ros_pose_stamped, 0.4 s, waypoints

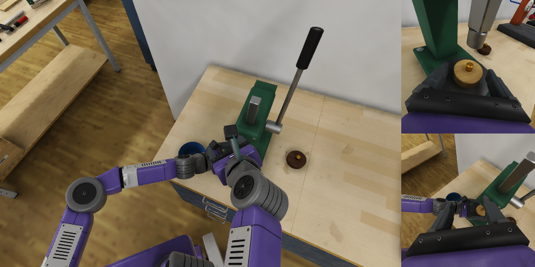R 281 -376 344, 75 -7 -66, 7 -98 19, 67. L 339 -461 83, 0 -93 -37, -100 0 0, 88. Camera 64 -272 855, 47 -10 -88, -34 -94 -8
right_pose: {position: {x: 0.2808, y: -0.3755, z: 0.3445}, orientation: {x: 0.907, y: 0.072, z: 0.408, w: 0.072}}
right_gripper: {position: 0.0668}
left_pose: {position: {x: 0.3388, y: -0.4613, z: 0.0828}, orientation: {x: 0.586, y: -0.585, z: 0.396, w: 0.397}}
left_gripper: {position: 0.0877}

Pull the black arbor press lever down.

right_pose: {position: {x: 0.2911, y: -0.4954, z: 0.4506}, orientation: {x: 0.840, y: -0.048, z: 0.538, w: 0.051}}
right_gripper: {position: 0.0620}
left_pose: {position: {x: 0.3399, y: -0.3905, z: 0.1173}, orientation: {x: 0.585, y: -0.586, z: 0.396, w: 0.397}}
